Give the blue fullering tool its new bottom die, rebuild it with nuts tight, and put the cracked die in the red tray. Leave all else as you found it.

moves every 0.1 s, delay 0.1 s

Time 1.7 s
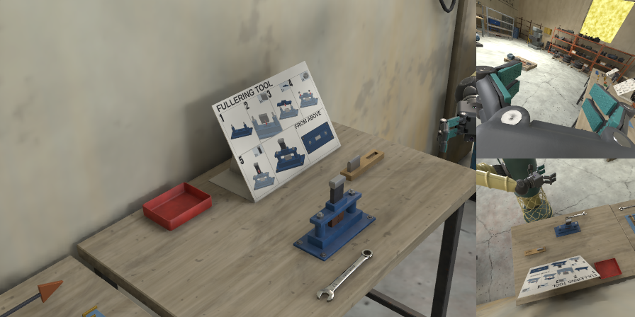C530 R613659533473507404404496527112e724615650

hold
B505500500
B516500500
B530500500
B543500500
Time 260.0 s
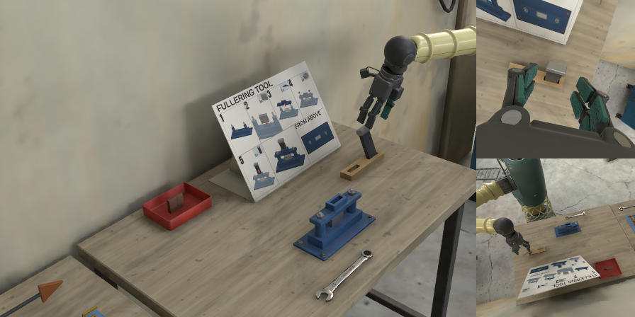C530 R586706664478595520568500573070e708663699

hold
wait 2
R498510500501500501500
R495520501
R494525503
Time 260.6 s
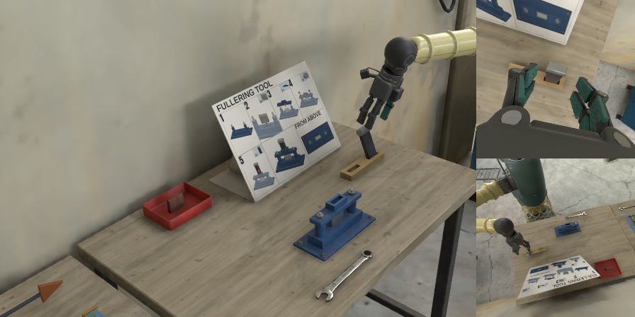C530 R585707664477595521568500573070e708664699

R494524504
R495521504e497510502
R496517503e498509502
R497511502e498506501
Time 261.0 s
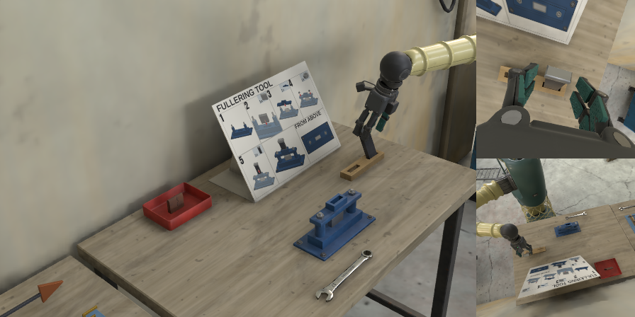C530 R583719666477595521568500573070e706668700

hold
hold
R500500499500500500460
R500500500
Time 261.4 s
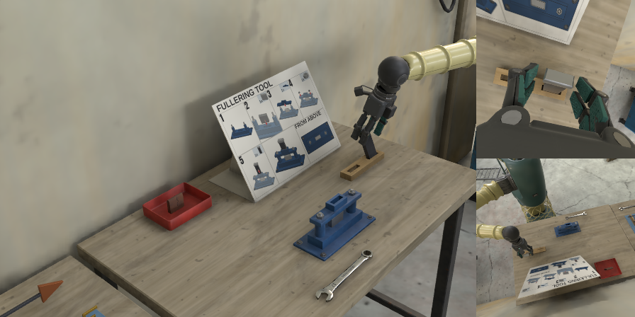C530 R582721666477595521568500573070e706669700

hold
hold
hold
hold
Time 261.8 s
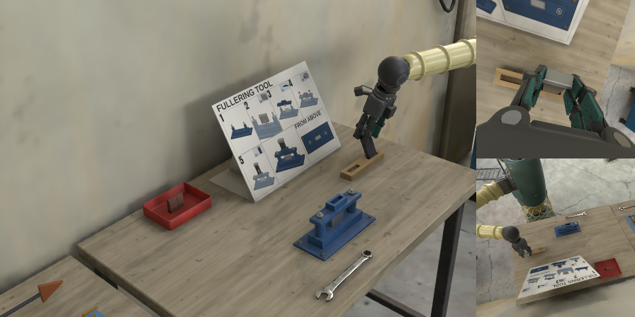C530 R582721666477595521568500573044e706669700

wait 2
R502499497503499503500
R505498495506499507500
R507497493509500510500
R508497492511500512500
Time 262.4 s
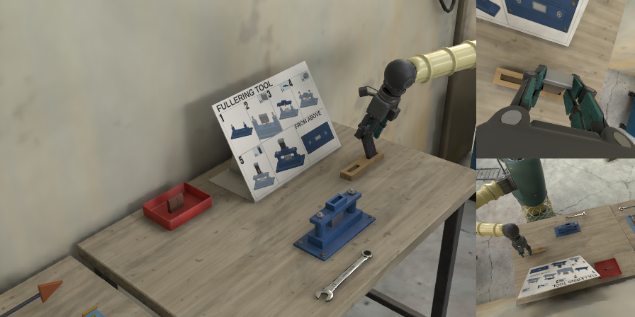C530 R584720665468590529568500573044e710669701

R509498491512500514500
R510496490512500514500e513507502
R508482492510500510500e509502501
R505466494507500507500
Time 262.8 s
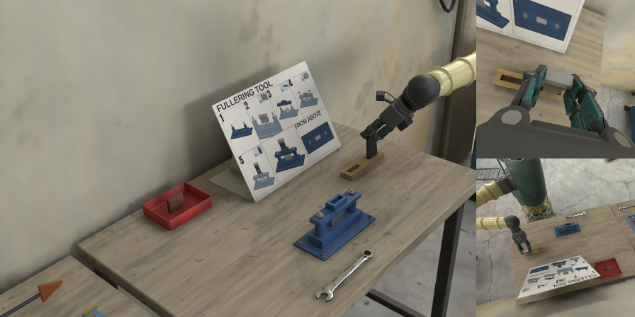C530 R588718662453576544568500573044e716671701

R503452494504500504500
R500446493e498480495
R493448484e485476493
R487456473e473471490
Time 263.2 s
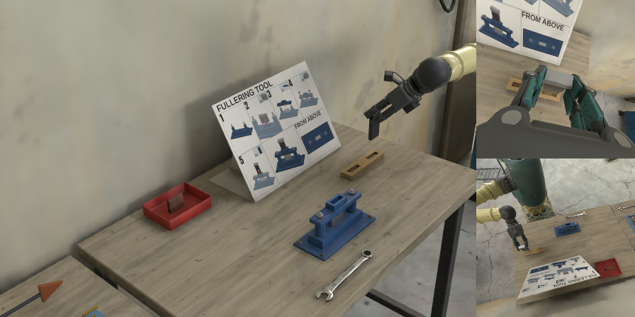C530 R587697658450573546568500573044e715662699

R481469460e460470487
R477483452e453472485
R476494449e449475483
R476498450e449478481
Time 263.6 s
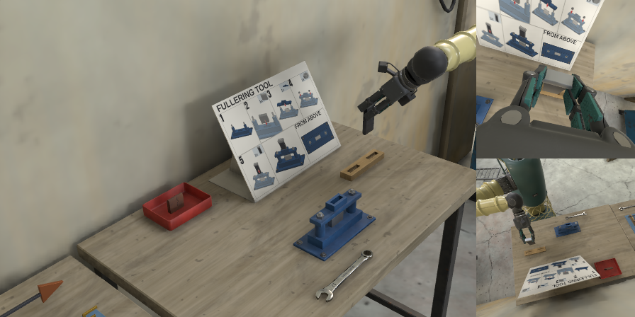C530 R578688639450573547568500573044e695650693

R476500449e449479478
R476500448e449480475
R477500449e450482473
R477500449e451484471
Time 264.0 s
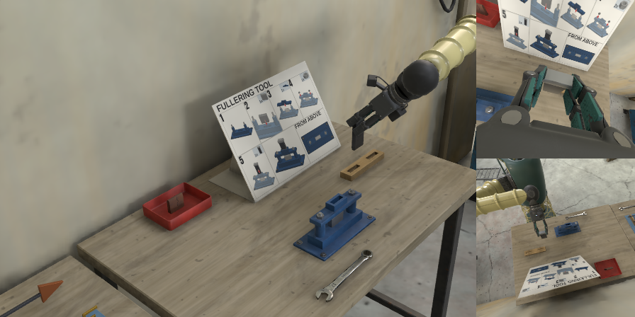C530 R568689620450573547568500573044e678644686

R476501449e452486468
R476500449e453488466
R477499449e455489464
R477500449e458490463
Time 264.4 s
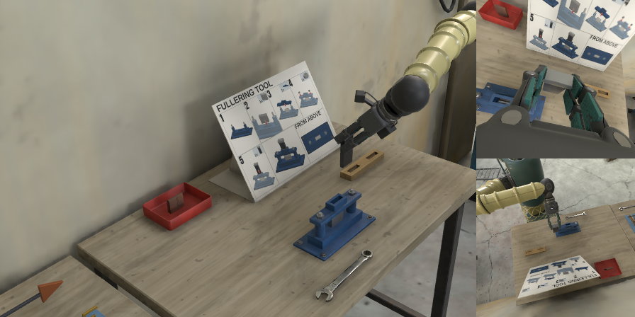C530 R557689598451573547568499573044e656637672

R477503451e460493462
R479505454e463496464
R485508465
R490510477
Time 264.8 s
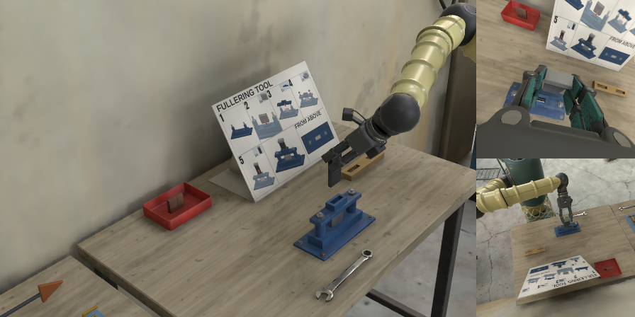C530 R548691578450573547568499573044e638634656

R496507490
R499502497
hold
R501498500
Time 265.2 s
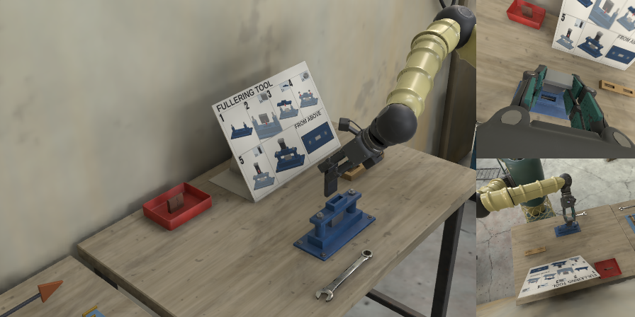C530 R546694574450573546568500573044e633634651

hold
hold
R502499499
R503499497
R504500496
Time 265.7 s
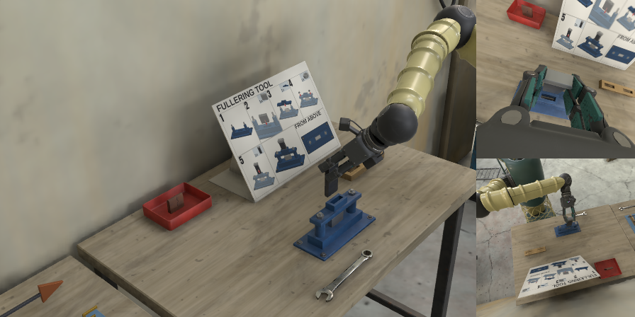C530 R546694574450573546568500573044e633634651

R505500496e498503500
R505500496e498503500
R504501496e499500499
R504500496
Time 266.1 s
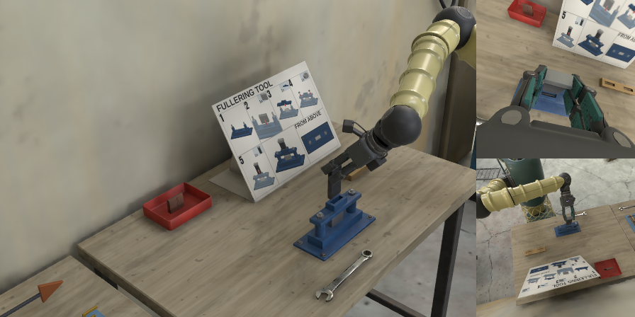C530 R548695572450573546568500573044e633635650

R505500496
R504500497
R502501498
R501502499
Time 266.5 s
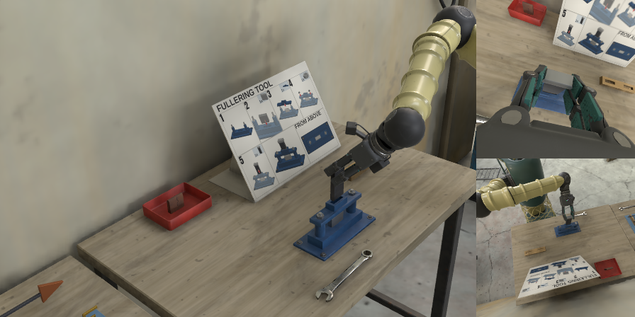C530 R549695571450573546568500573044e632634650

R501503499
R501502499
R500502499
R500503500
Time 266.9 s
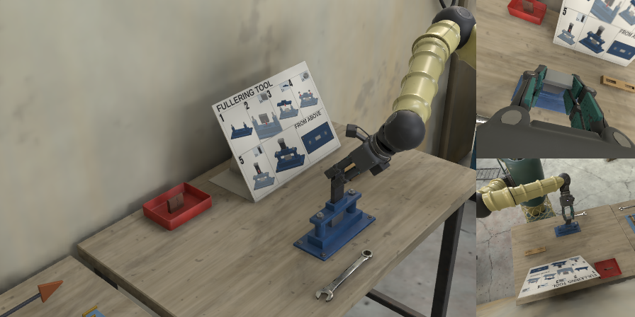C530 R549697571450573547568500573044e632635650

R500504500
hold
R501500499
R501499499499500500500
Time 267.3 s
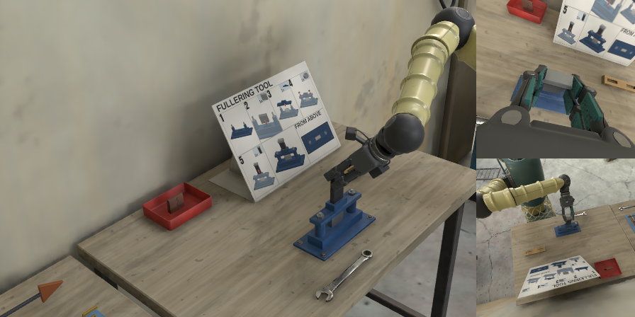C530 R549698571450573547568500573044e632635650

hold
hold
R501506499e496506501
R501514499e494510501
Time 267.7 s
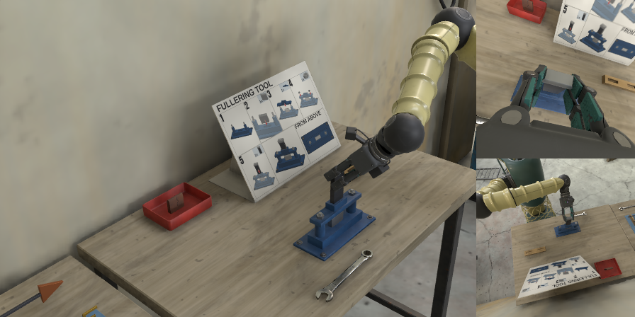C530 R549699571450573546568500573044e632635650

R500517499e494509500
R501513499e496506500
R501509499e497504500
R501507499
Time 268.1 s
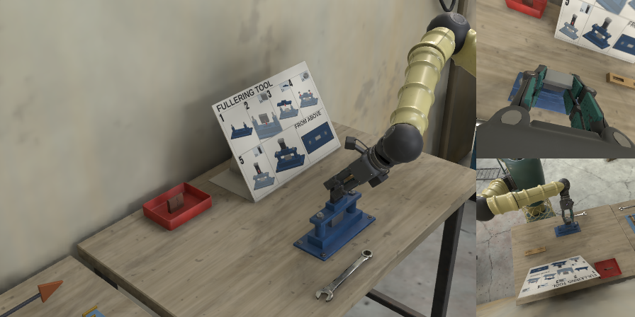C530 R549705571450573546568500573044e630639650

R501503499
R501501499
hold
hold
R500499500500500500500
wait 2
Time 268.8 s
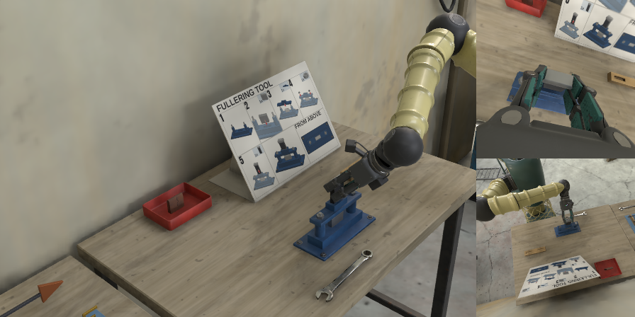C530 R549707571450573547568500573044e629639650

hold
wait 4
R500500500500500500536
hold
hold
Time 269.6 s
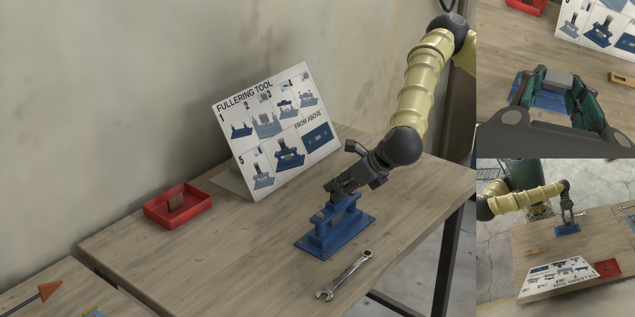C530 R549707571450573546568501573067e629639650

hold
R502498498
R506493494
R511485489
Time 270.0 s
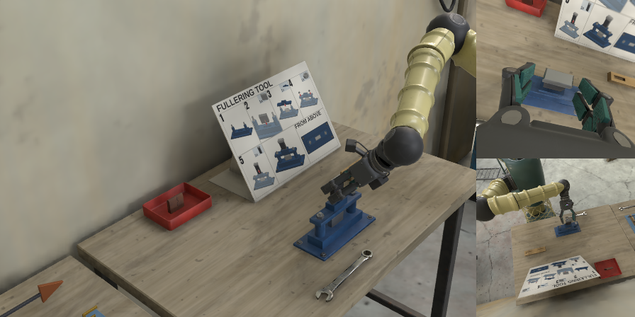C530 R550706570450573546568501573080e629638650

R516475485e504485493
R520468483e506483492
R519464483e508480490
R517465484
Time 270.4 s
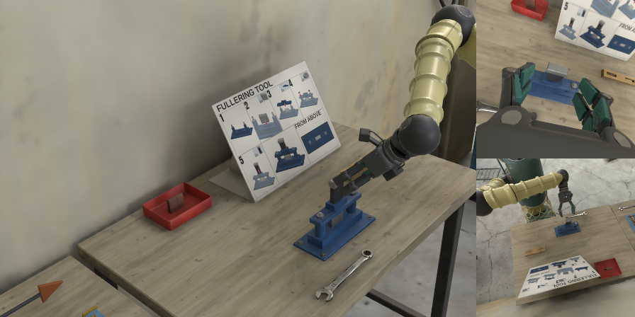C530 R558693563450573546568501573080e632631646

R513472488e513472488
R509481492e514471487
R504491496e509482492
R501497499
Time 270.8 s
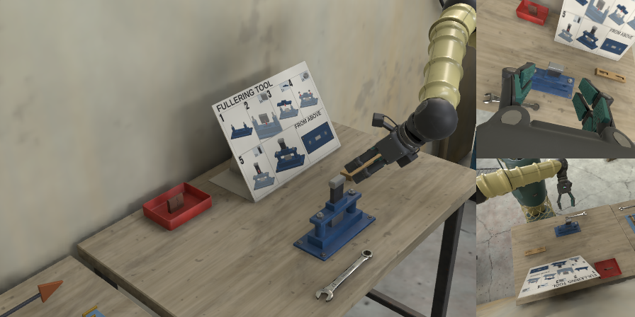C530 R562684559450573546568501573080e637620642

hold
hold
hold
R500500499
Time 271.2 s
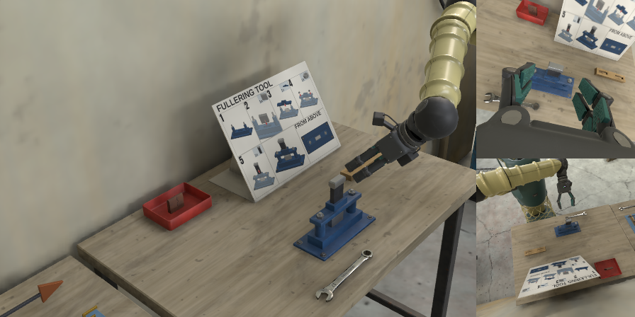C530 R562684560450573546568501573080e637620642

hold
hold
hold
hold
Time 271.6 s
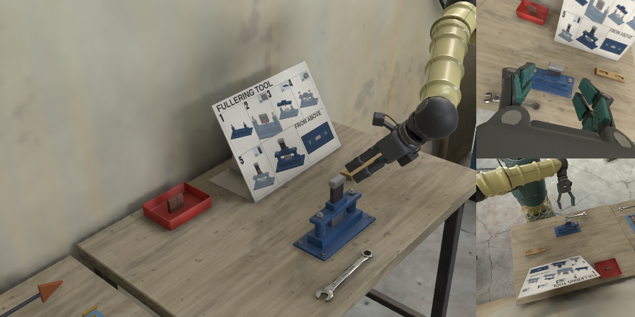C530 R562684559450573546568501573080e637620641

hold
hold
hold
hold
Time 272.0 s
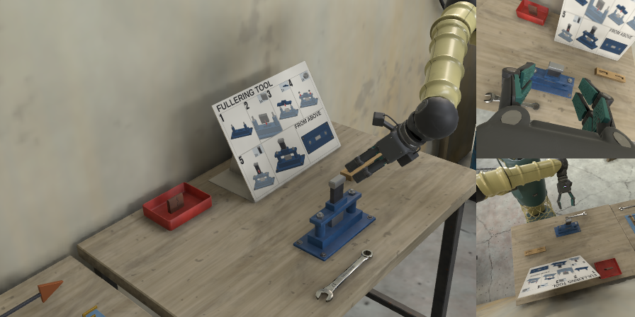C530 R562684559450573546568501573080e637620641

done
